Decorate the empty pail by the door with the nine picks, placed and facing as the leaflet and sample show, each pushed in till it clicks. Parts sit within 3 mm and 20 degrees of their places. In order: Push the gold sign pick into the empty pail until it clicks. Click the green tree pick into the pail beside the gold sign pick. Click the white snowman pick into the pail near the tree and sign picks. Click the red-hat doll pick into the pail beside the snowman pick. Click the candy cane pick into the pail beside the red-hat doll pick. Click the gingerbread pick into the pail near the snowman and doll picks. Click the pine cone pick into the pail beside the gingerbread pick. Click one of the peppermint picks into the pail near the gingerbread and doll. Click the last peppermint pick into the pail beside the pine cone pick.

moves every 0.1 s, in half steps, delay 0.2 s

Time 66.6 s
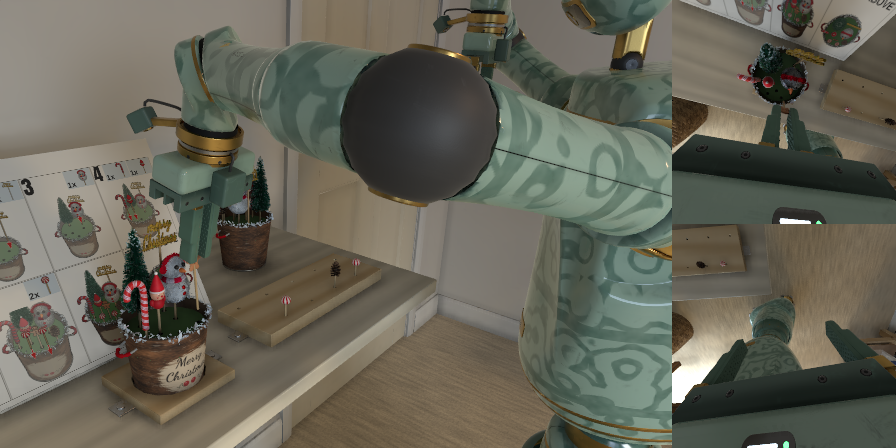C519 R562530500500600501544499590110e589502561 L458563399482598511553500585011e512510335

L498518500
L502504502
hold
hold
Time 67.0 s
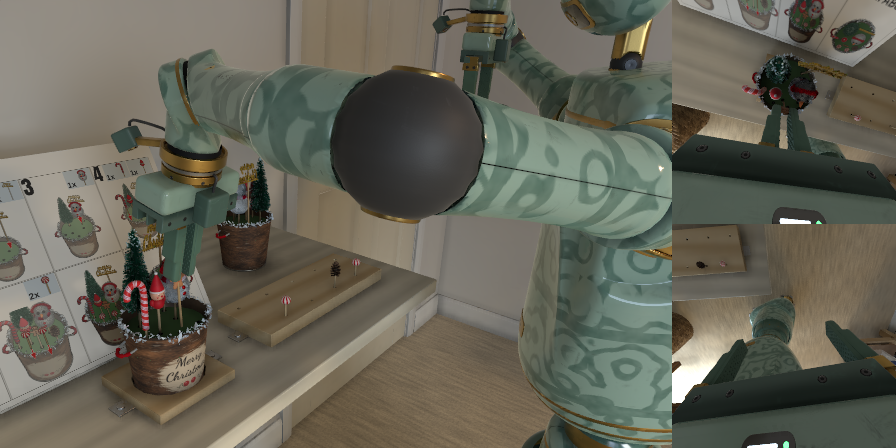C519 R562530501500600501544499590110e589502561 L455568398481598511553501585011e511513336

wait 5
L500500498498500502500
L498502498497500505500
L498504500
L500506500
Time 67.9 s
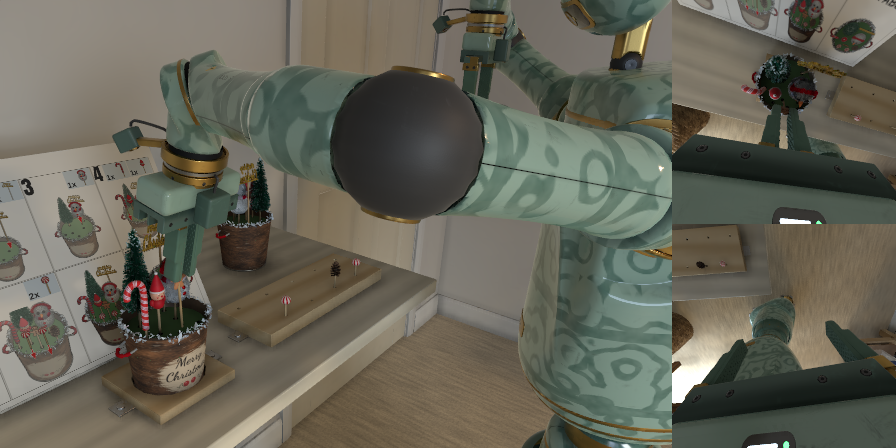C519 R562530501500600501544499590110e589502561 L455568398480597510553502584011e511513336

L500512500
L502518500
L502522500
L500524498
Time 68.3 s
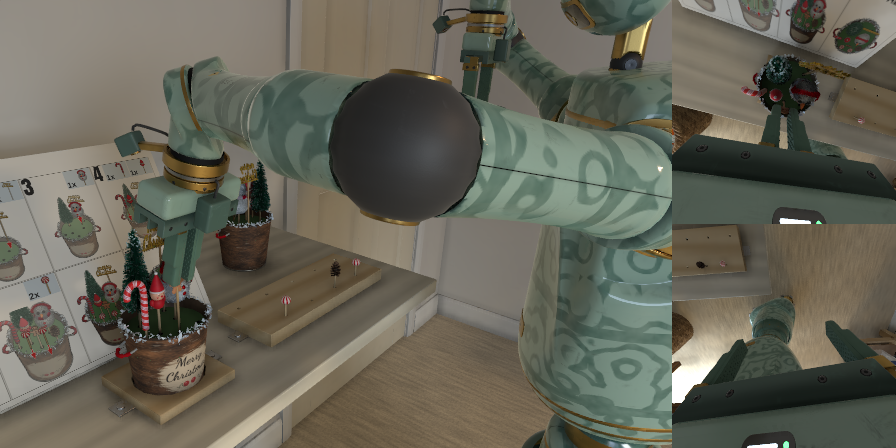C519 R562530501500600501544499590110e589502561 L455570398479597509553504584011e511514336

L500516498
hold
hold
L500512500
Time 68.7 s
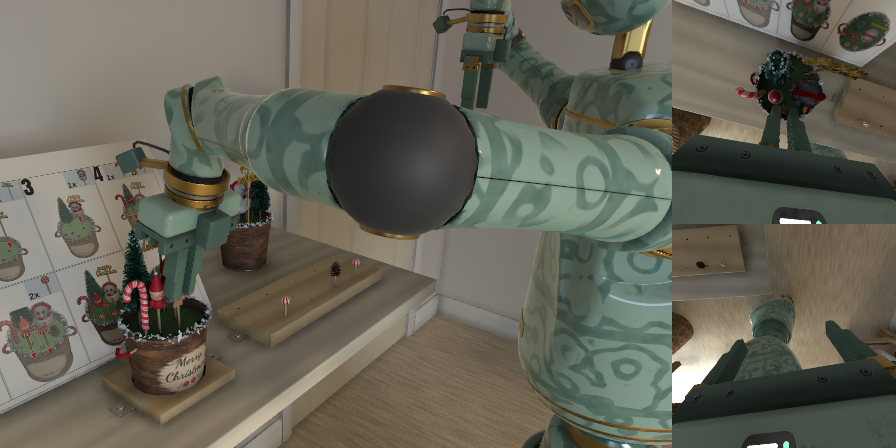C519 R562530501500600501544499590110e589502561 L455574398479597509553503584011e511516336

L500520500
L502528498
L502532498
L500532498
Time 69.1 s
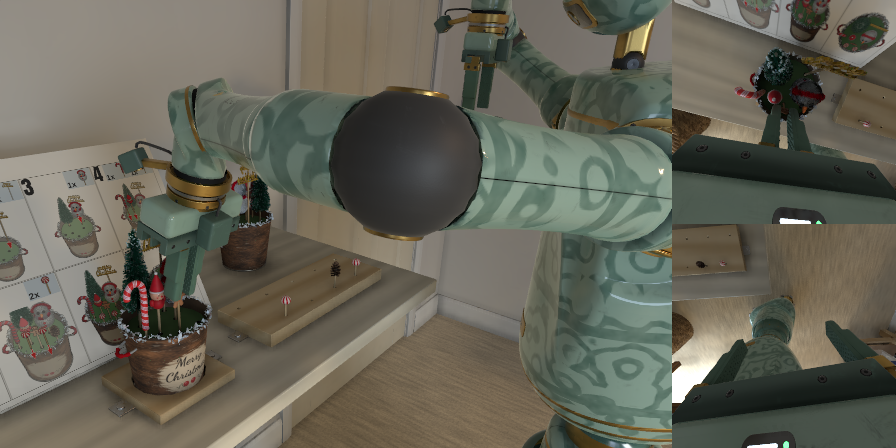C519 R562530501500600501544500590110e589502561 L455574399477597510553504585011e511516336

L499532496
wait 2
L500516498
L500504498
L500502498
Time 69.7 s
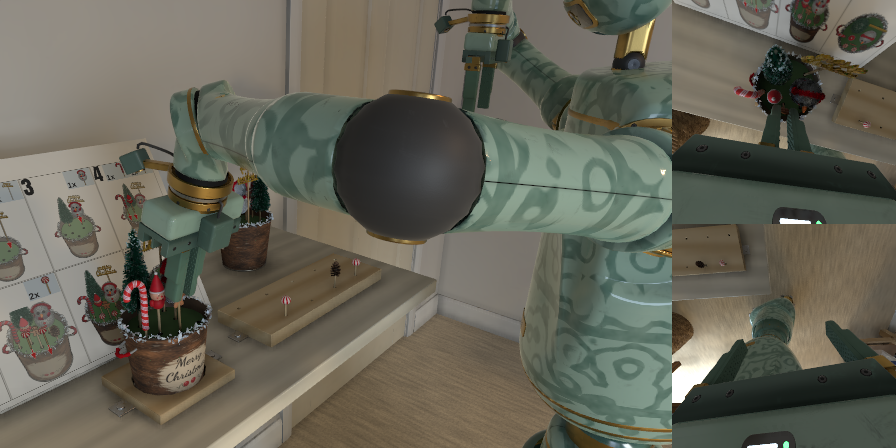C519 R563530501500600501544500590110e589503561 L455575399477597510553504585011e511517335

L500500498
hold
hold
L500500500500498500510
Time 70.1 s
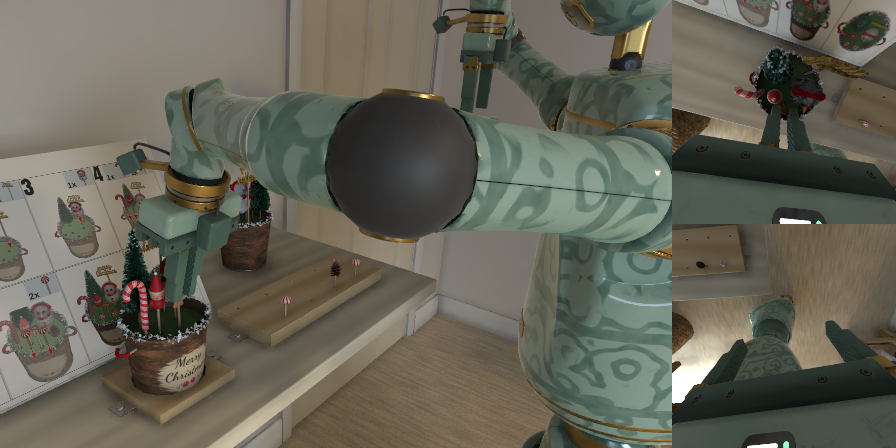C519 R562530501500600501544499590110e589502561 L455575398479597510554503584011e511517336

L500500500500498500505
hold
hold
L502498500
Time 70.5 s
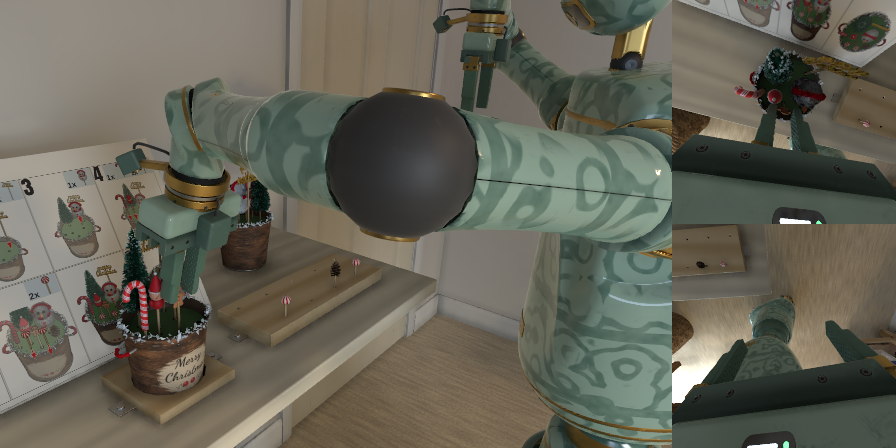C519 R562530501500600501544499590110e589502561 L455575398479597509553503585016e511516336

L510478501
L525462506500496500500
L552478525500488500500
L573508546500482500500e497478510
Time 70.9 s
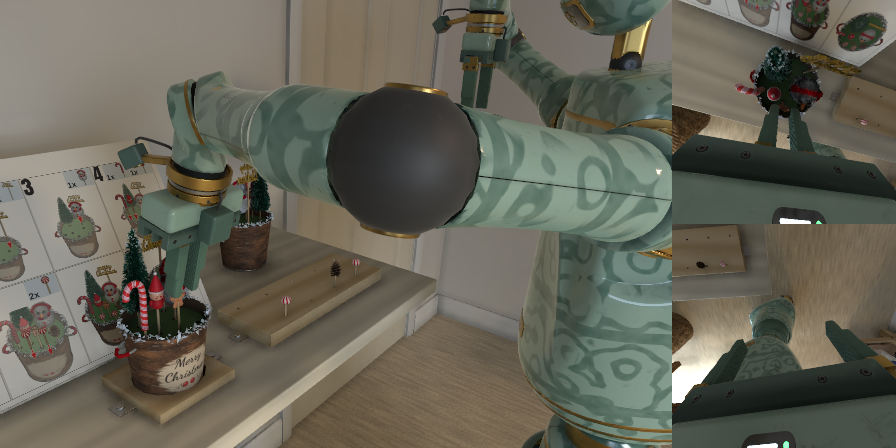C519 R562530500500600501544499590110e589502561 L456572399479597509552503585016e511516335

L572524566500480500500e489478534
L562524580500478498512
L557524587500478498500
L554524589500480500500
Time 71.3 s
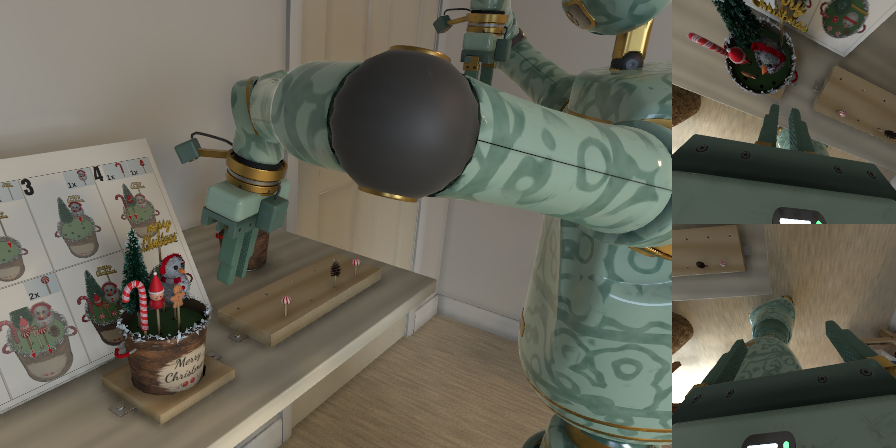C519 R562530500500600501544499590110e589502561 L470573410477597506540504591016e511511338

L554524589500480500500
L554524589502480498500
L552524589502480498500
L554524589500480498500
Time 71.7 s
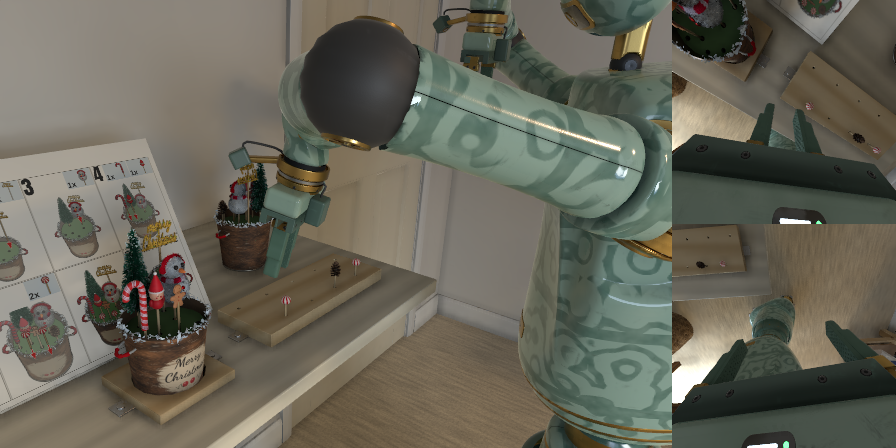C519 R562530500500600501544499590110e588502561 L480578427476597503527504596028e505507356

L554522589500480500500
L554522589502480500500
L551524587502480500500
L549526584502482500500
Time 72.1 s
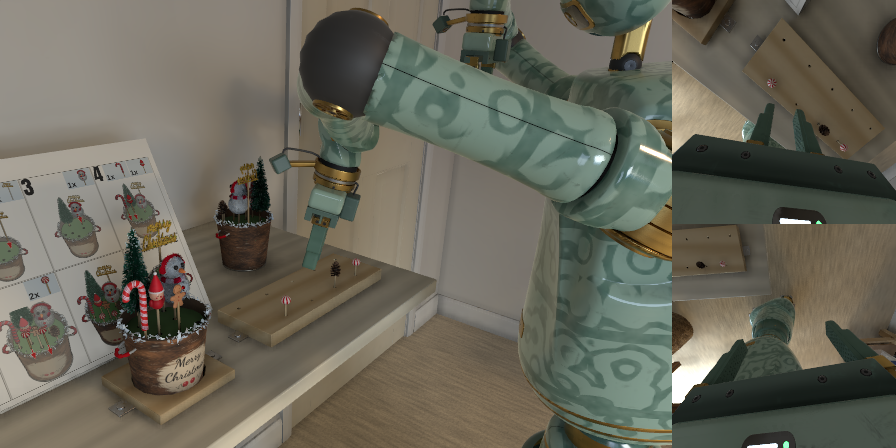C519 R562530501500600501544499590110e588502561 L493584449477597498510504599028e503504379

L538530567502486500500
L525530547500490500500
L509518523
L503506506502498500500
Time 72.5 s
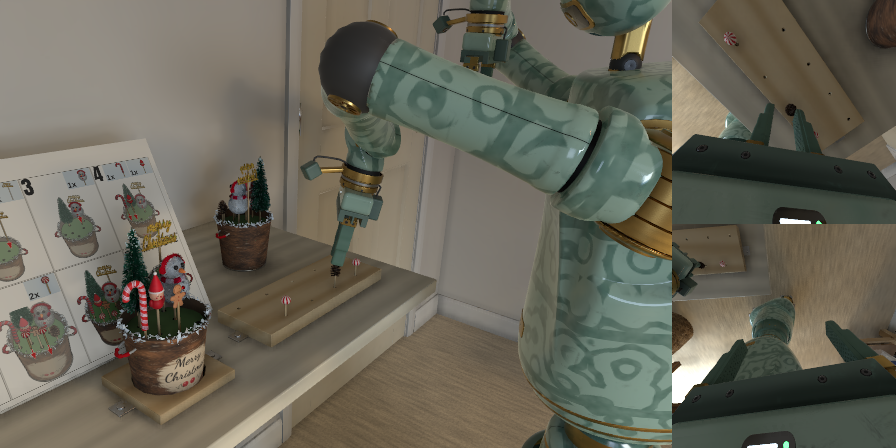C519 R562530501500600501544499590110e588502561 L503590465477597496498504600028e506506400

hold
hold
hold
hold
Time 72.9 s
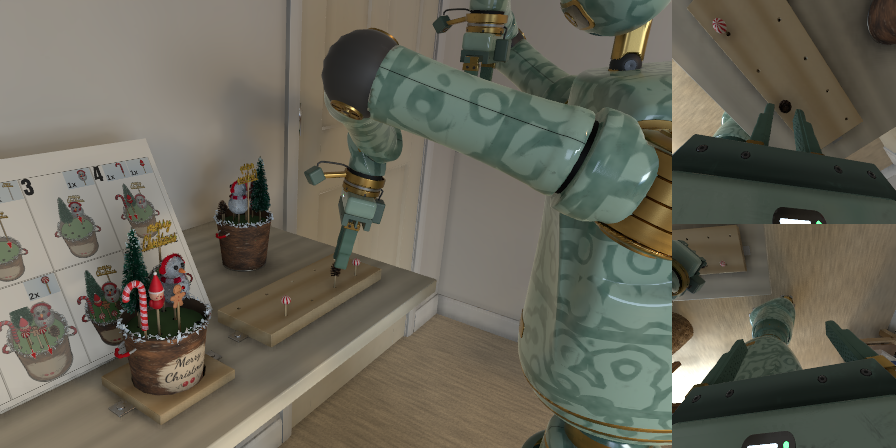C519 R562530500500600501544499590110e588502561 L503592467477597496496503600028e507508404

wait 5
L496510499502502500500
L493522497504502501500
L493526497
L496522499
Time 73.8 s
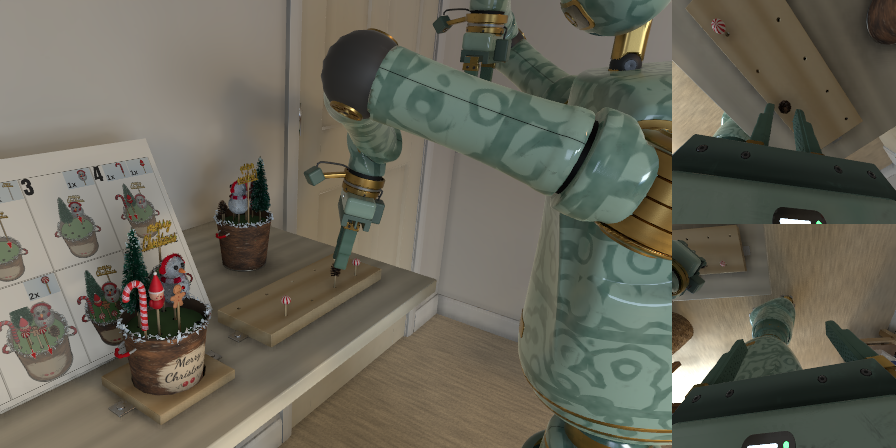C519 R562530501500600501544499590110e589503561 L503593467477597497497503600028e507509403

L498512500
hold
hold
hold
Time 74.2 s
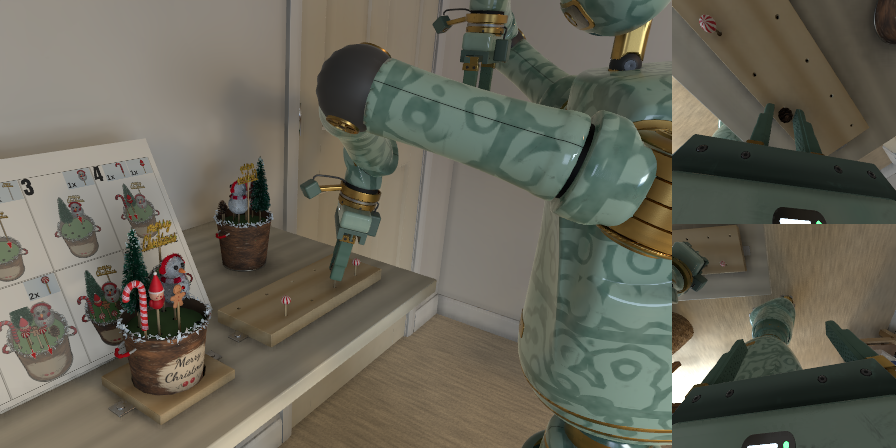C519 R562530501500600501544499590110e589503561 L502597467477597498497501600028e506512403

hold
L500500500502500500472
hold
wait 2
L502488500
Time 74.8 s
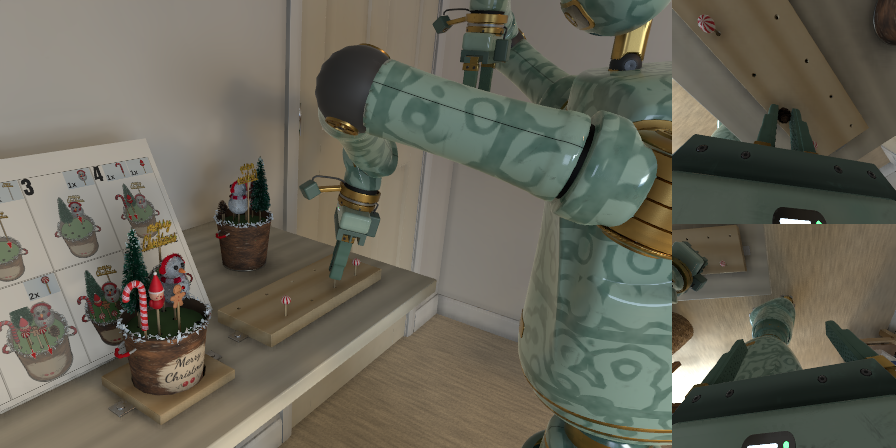C519 R562530501500600501544499590110e589503561 L502598467477597499497500600017e506512403

L502466500
L497448490
L487440478
L469448456
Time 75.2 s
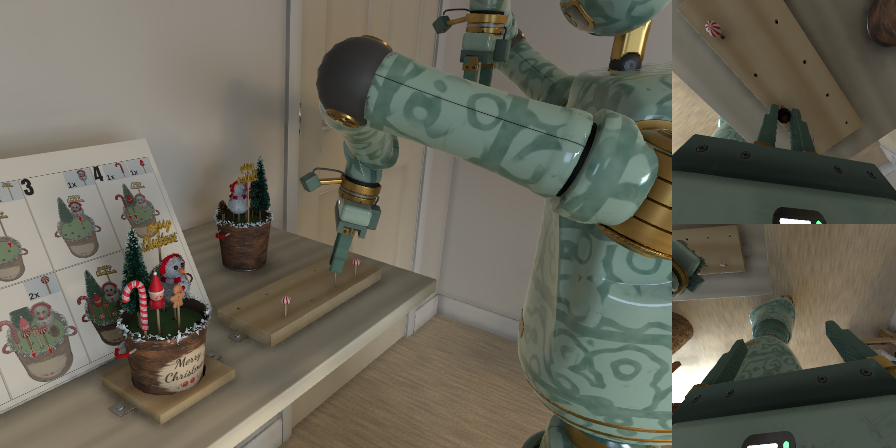C519 R562530501500600501544499590110e589503561 L502593467477597499497500600017e506510402

L454464432
L444472419498500498500
L441476416
L441476416
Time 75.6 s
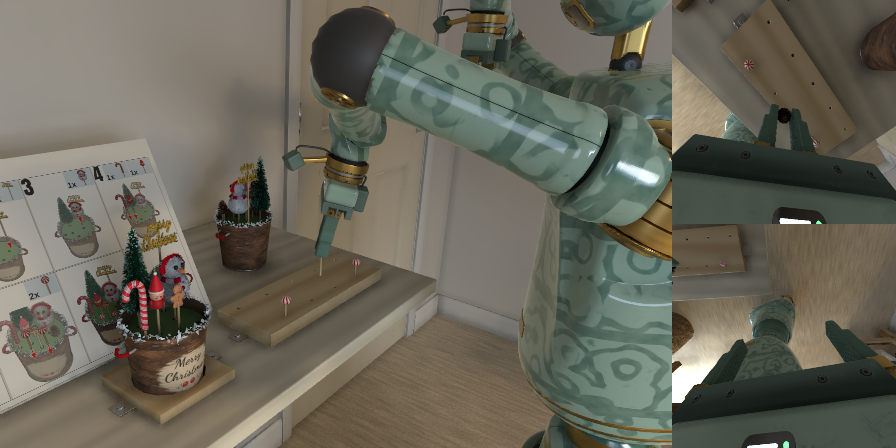C519 R562530501500600501544500590110e589503561 L494583455477597499497500600017e505504391

L439476416500500500500
L439476416
L441476416
L441474416
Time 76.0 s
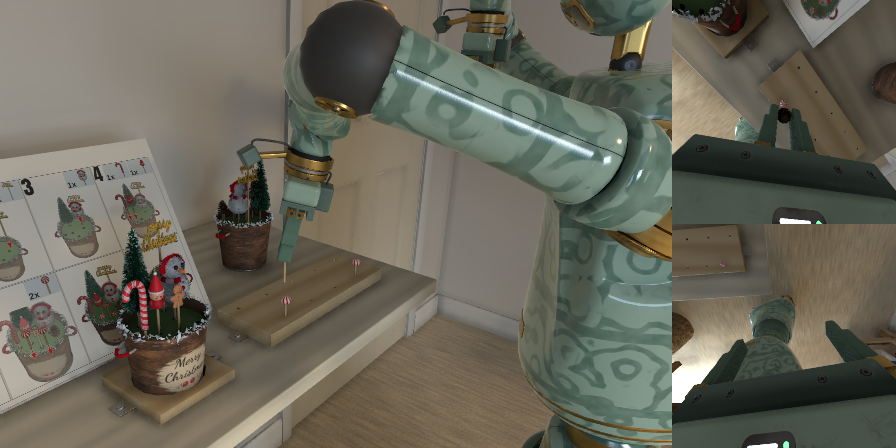C519 R562530501500600501544500590110e589503561 L480578437478598499497500600017e503503371

L441474416498500498500
L441476416
L441478418
L452492432500500500500
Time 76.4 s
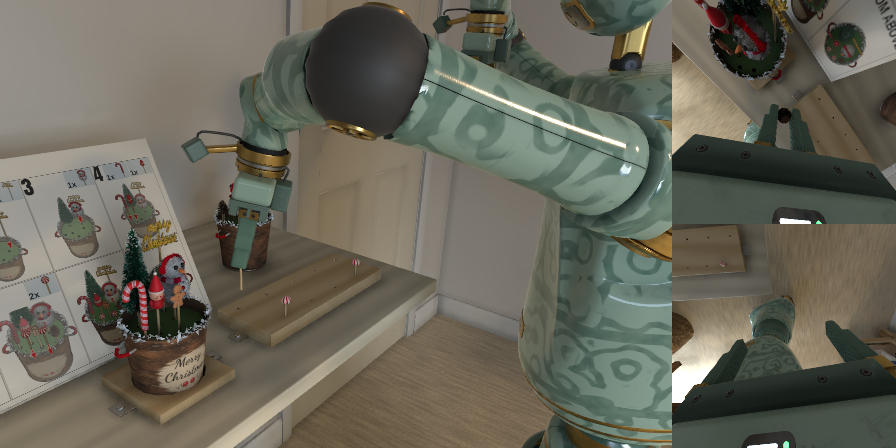C519 R562530501500600501544499590110e589503561 L467572419479598498497501600017e506504355

L470518458
L487528480
L497516494
hold
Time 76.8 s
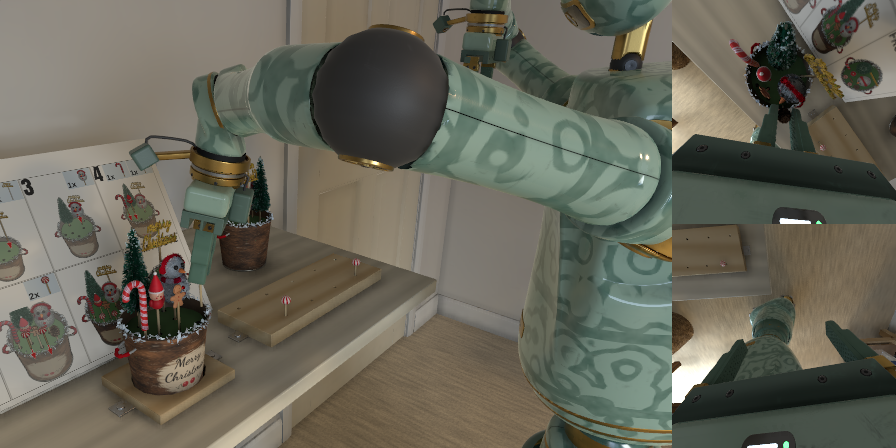C519 R562530500500600501544499590110e589503561 L458573406480598498497501600017e507508346

hold
hold
hold
hold
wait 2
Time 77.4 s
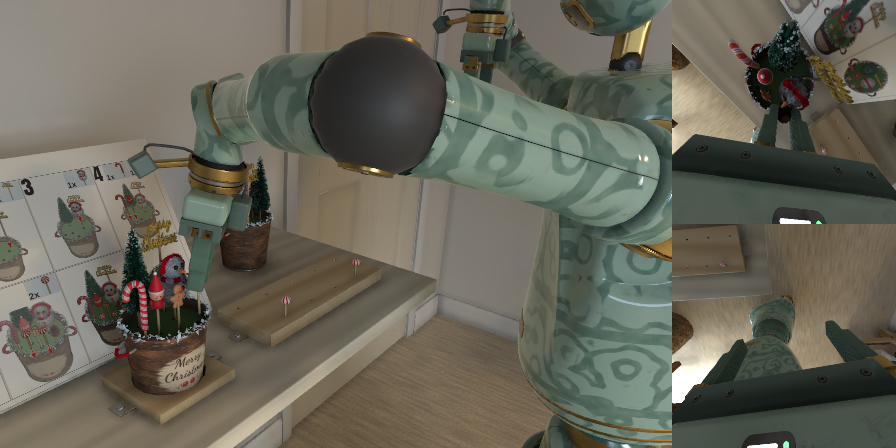C519 R562530501500600501544499590110e589503561 L458575406479598498497501600017e507509346

hold
L500506498500500502500
L497514496501502504500
L499518496
L502518500
L500524500
L500526500
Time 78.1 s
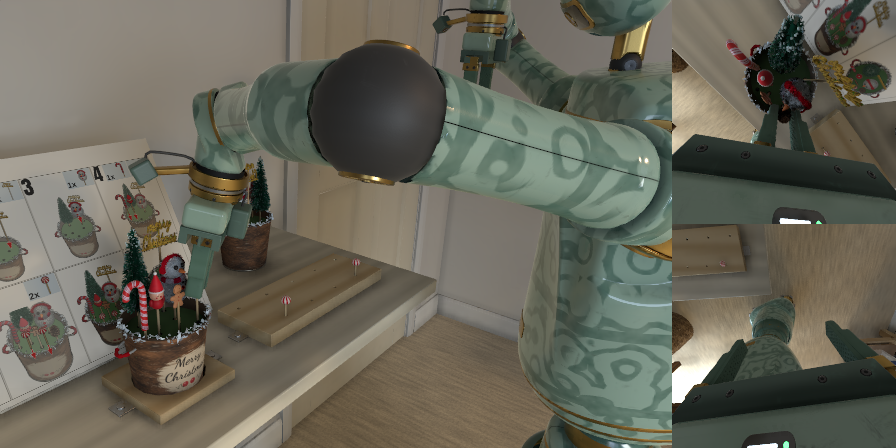C519 R562530501500600501544499590110e589503561 L458577405478598499498501600017e507510345

L500516500
L502506500
hold
hold
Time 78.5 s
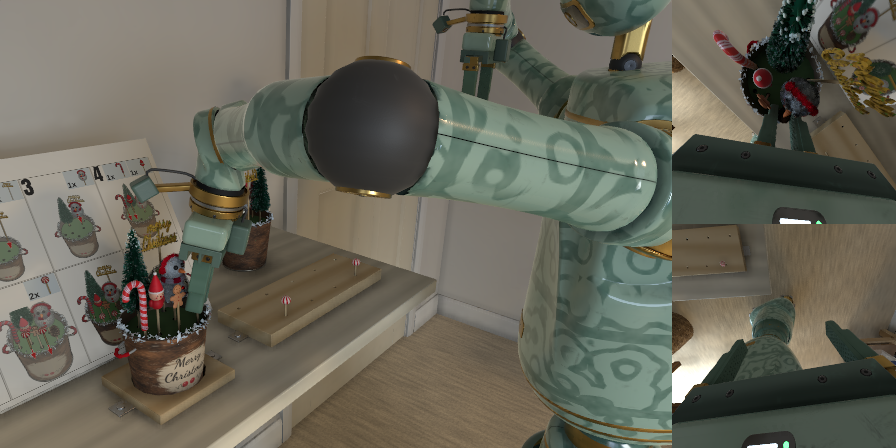C519 R562530501500600501544499590110e589503561 L458582405478598499498501600017e507513345

L502502500500500498510
L502502500500500498507
hold
L500498500
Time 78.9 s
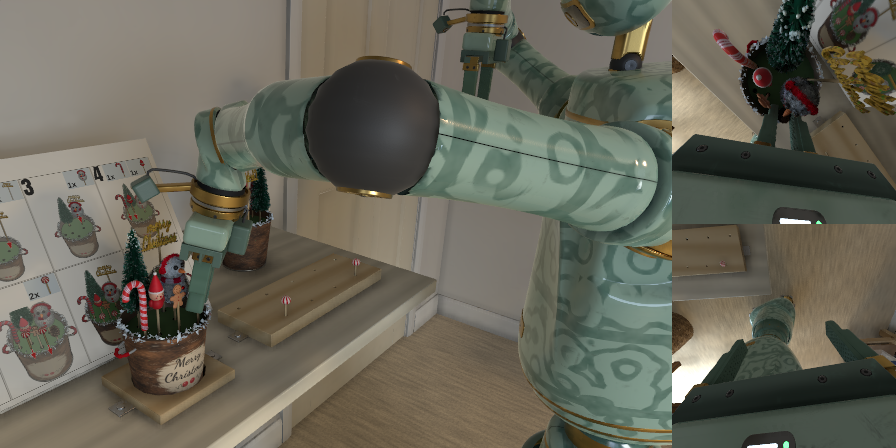C519 R562530501500600501544499590110e589503561 L458582405478597499498501600022e507513345

L500494500
L502482500
L504470499
L504466499
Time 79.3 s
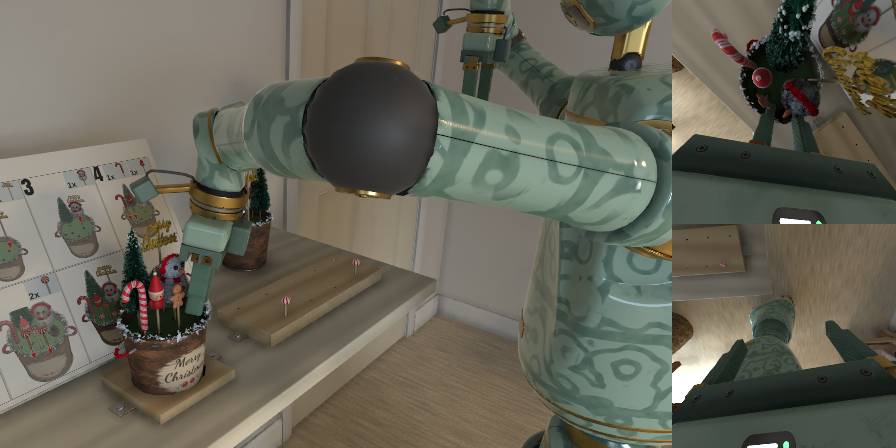C519 R562530501500600501544499590110e589503561 L458582405478598499498501600024e506513345

L504468499
L502480500
hold
hold
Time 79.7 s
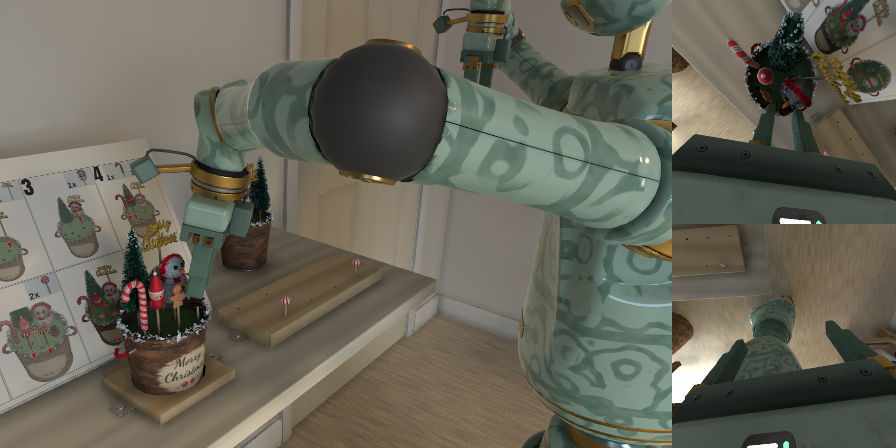C519 R562530501500600501544499590110e589503561 L458575405478598499498501600024e508510345

hold
L502498500500500500476
hold
hold
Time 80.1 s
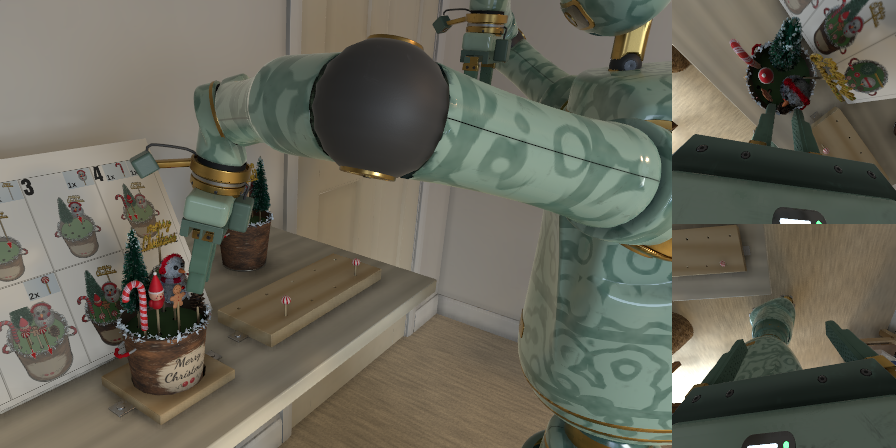C519 R562530501500600501544499590110e589503561 L459575405478598499498501600024e508509345

hold
L500502500
L500510500
L500516500
L502518500
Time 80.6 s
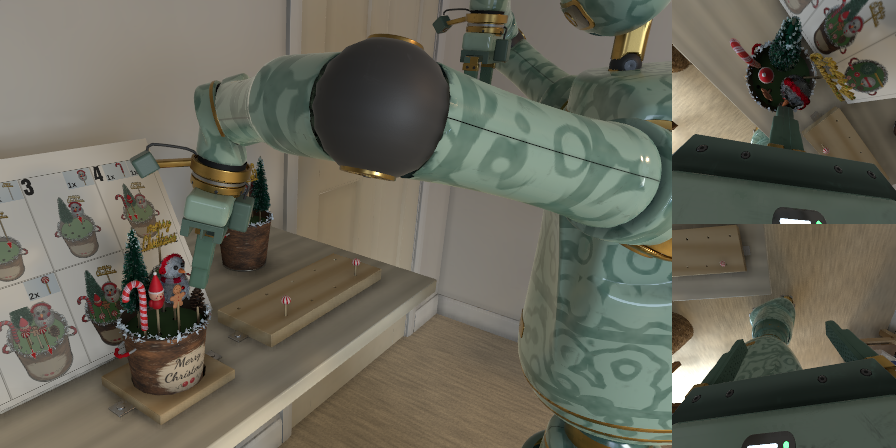C519 R562530501500600501544499590110e589503561 L459575405478598499498501600000e508509345

L502524498
L502528498
L502532498
hold
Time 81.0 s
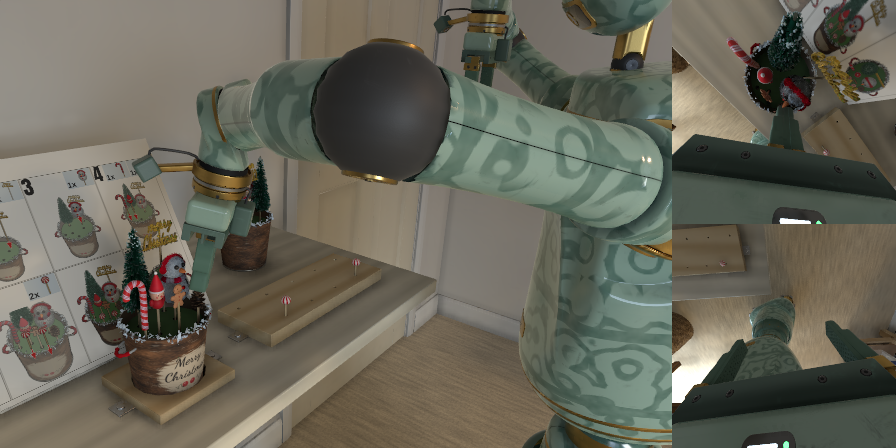C519 R562530501500600501544499590110e589502561 L459576406477597499498501600000e507510345

L499532496
hold
hold
hold
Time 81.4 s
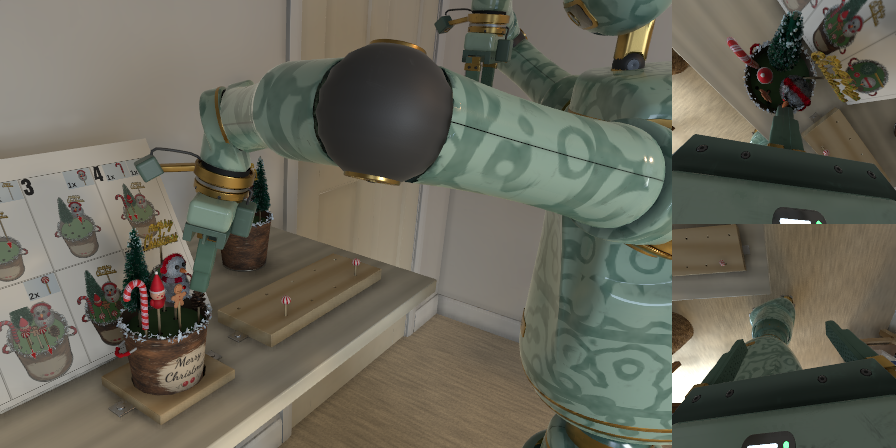C519 R563530501500600501544500590110e589503561 L459576406476597499498501600000e507510345

L502512498
L504492497
L509474505500504498500
L520462515500510500500
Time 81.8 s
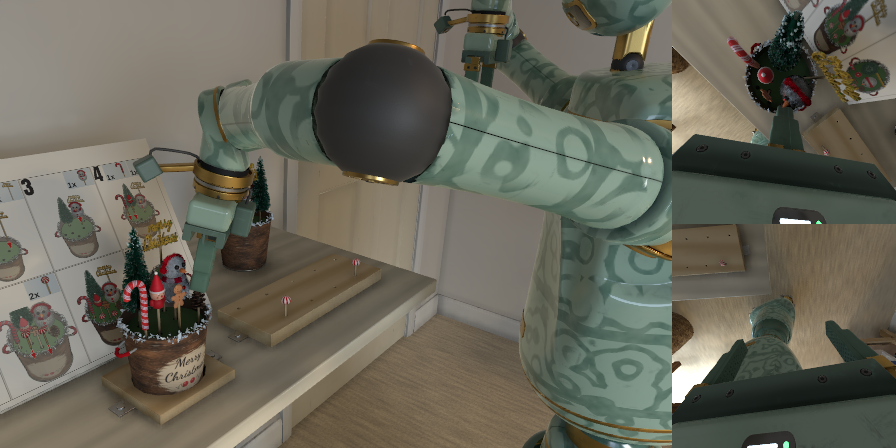C519 R562530501500600501544499590110e589503561 L459576406477597499498501600000e507510345

L528480528500522498500
L530508540500530498500
L531526544498534498500
L533528546498536498500
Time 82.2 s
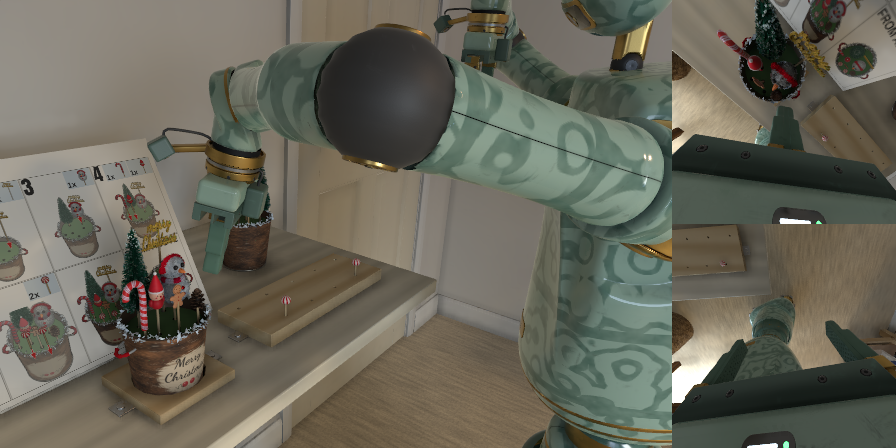C519 R562530501500600501544499590110e589502561 L463571410479598501510501599000e508508345

L533526546500536498500
L533526546500534498500
L531526544498534498500
L533526544498536498524
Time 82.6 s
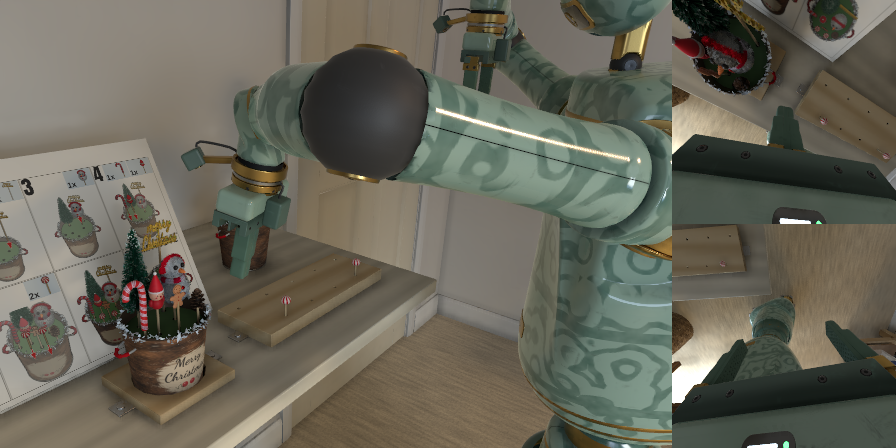C519 R562530501500600501544499590110e588502561 L470577420481598505536502593000e505511349

L533526546500536498500
L533526546500534498500
L533528544500534498500
L530530542500534498500
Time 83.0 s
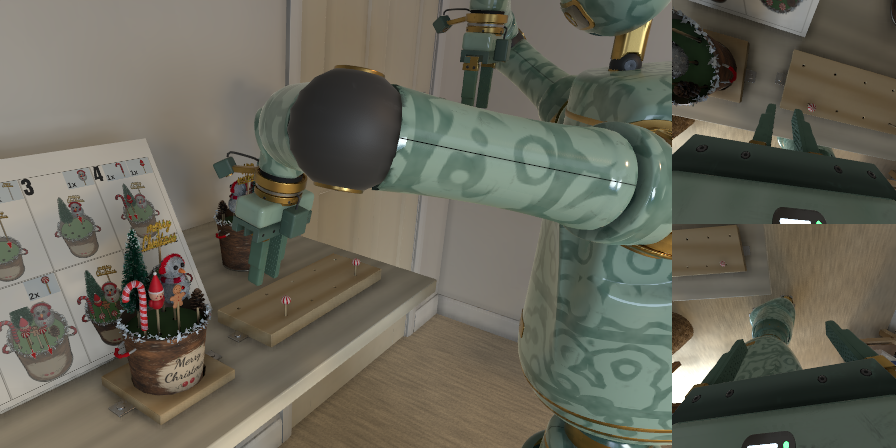C519 R562530501500600501544499590110e588502561 L477583430484598508559503580024e503515355

L524532537500528498500
L516532528500520498500
L508520513
hold
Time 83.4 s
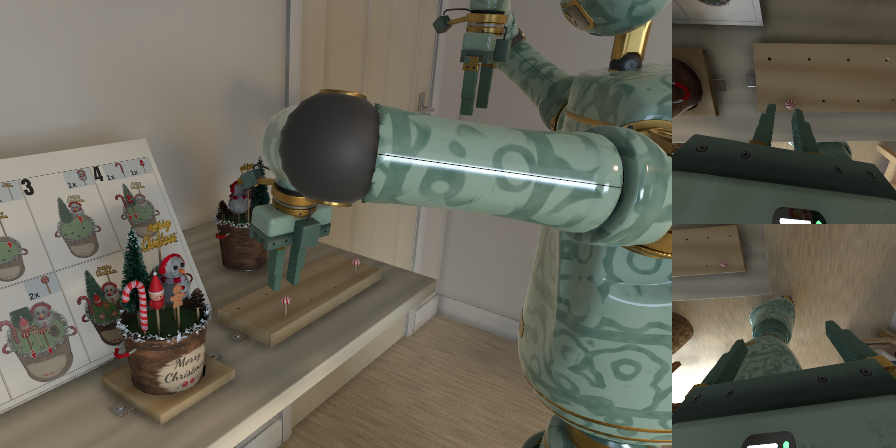C519 R562530501500600501544499590110e589502561 L482589438487599510575503566024e500520362

L502500500
hold
hold
hold
hold
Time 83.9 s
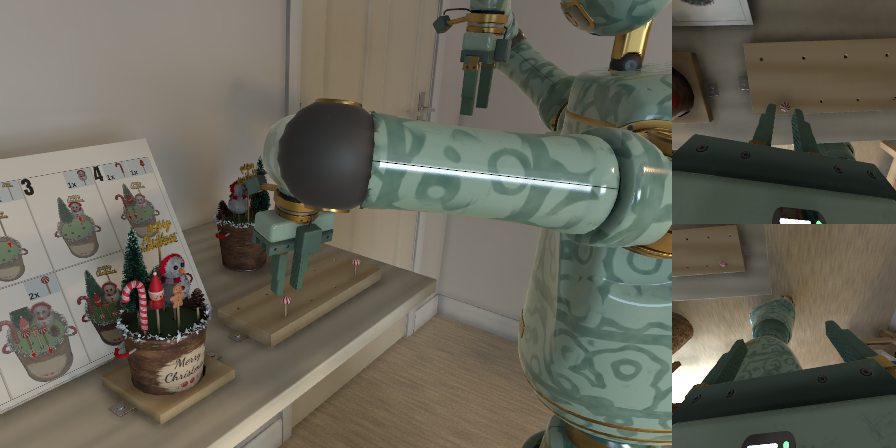C519 R562530501500600501544499590110e589502561 L483592440488599511578502563024e500522364

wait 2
L502512498
L502526498500502498500
L500530500
L498528502
L500516502
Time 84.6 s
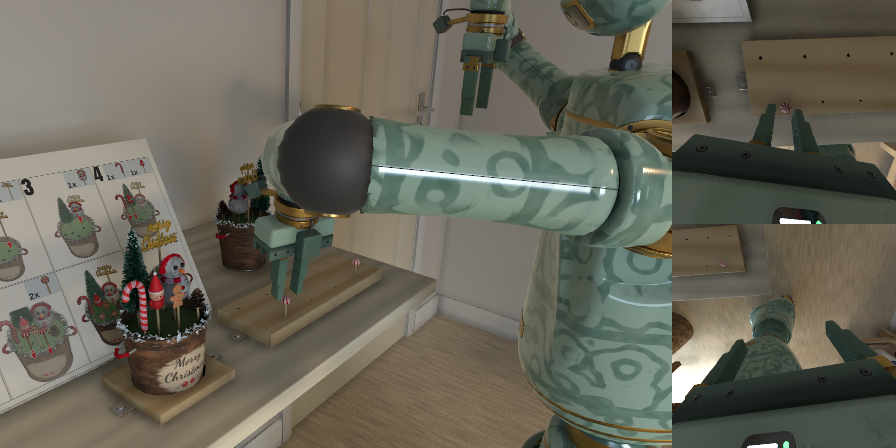C519 R562530501500600501544499590110e589503561 L483595439489599511578502563024e500524364

hold
hold
hold
L500500500500500500476
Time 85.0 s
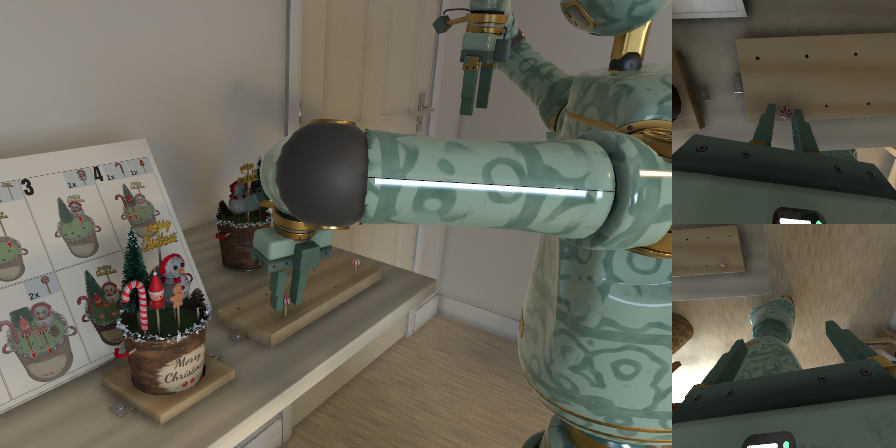C519 R562530501500600501544499590110e589503561 L483599440489599511578502562024e499526364

hold
hold
hold
L502494500
L500476500e502478498
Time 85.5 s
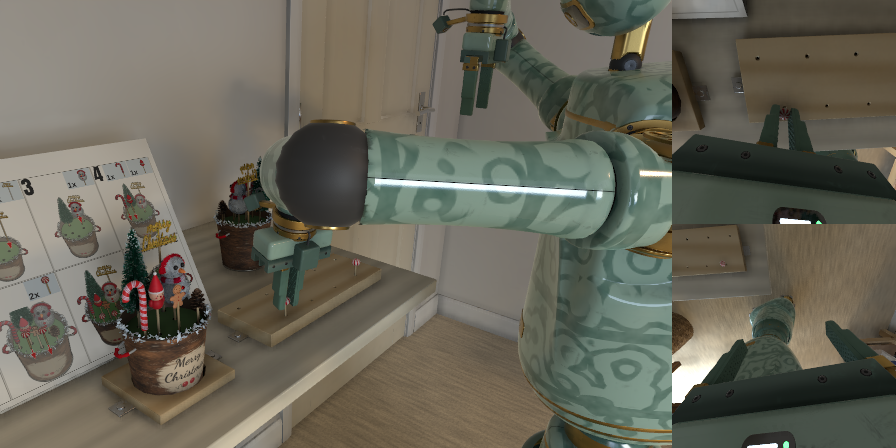C519 R562530501500600501544499590110e589503561 L483599440489599511578502562014e499526365

L500456498
L494442487
L485438470
L473448441
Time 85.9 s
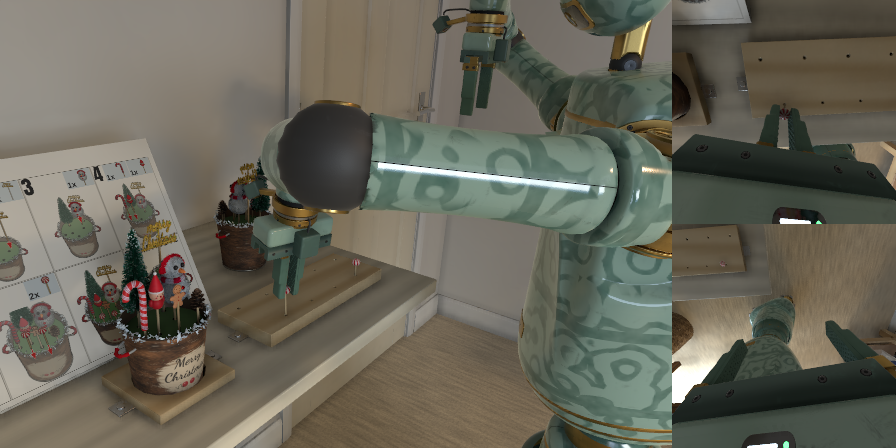C519 R562530501500600501544499590110e589503561 L483592440489599511578502562014e500522364

L466458420500500500500
L461462411
L460462409
L460462409500500502500
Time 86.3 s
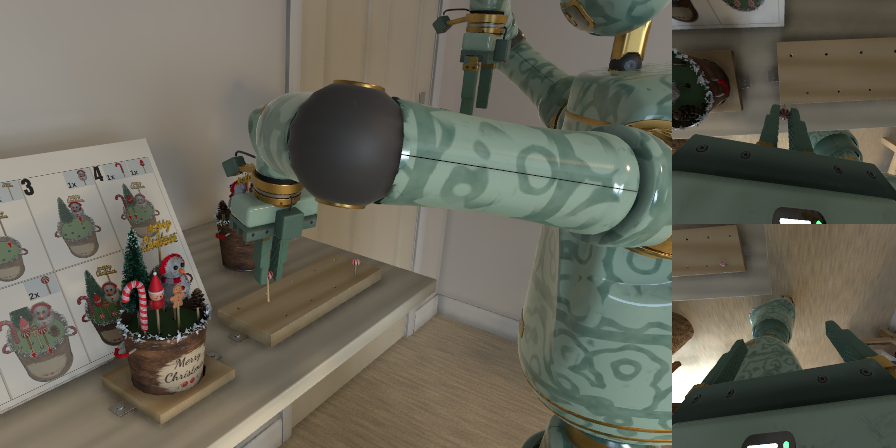C519 R562530501500600501544499590110e589503561 L477582426489599511578501562014e503517353

L461464411
L459464411500502500500
L455466416
L445474431500500500500
